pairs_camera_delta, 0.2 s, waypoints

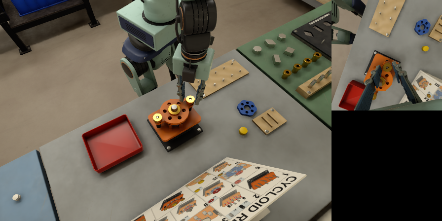R 78 -44 668, 5 54 84, 95 24 -20, 38. Base. Camera 682, -4 -53 -85

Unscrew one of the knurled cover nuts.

rotation rx=+0.9 ry=+12.2 rz=+19.5 grip=-1 | base forward=+0 left=+0 turn_left=+0.0
